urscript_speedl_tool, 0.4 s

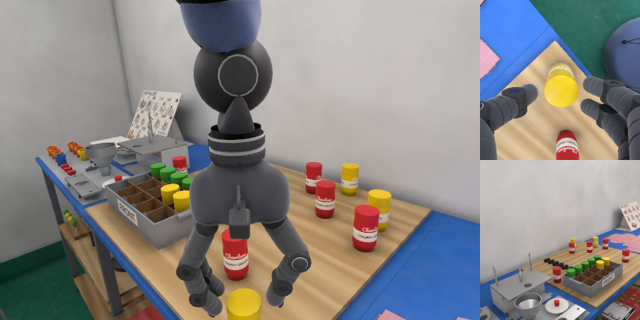R -8 274 294, 0 100 0, -100 0 5, 53, tips 0 -39 176, 15 37 178, -15 38 178. Base. Camera 388, -2 32 95, 100 5 0

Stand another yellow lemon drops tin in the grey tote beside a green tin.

speedl(in_tool([-0.001, -0.001, 0.024, 0.00, 0.00, 0.00]), a=5)
rq_move(181)
set_thumb([0.000, 0.014, 0.000])
set_index([0.000, -0.014, 0.000])
set_middle([0.000, -0.014, 0.000])
set_base([0.000, 0.000, 0.000])
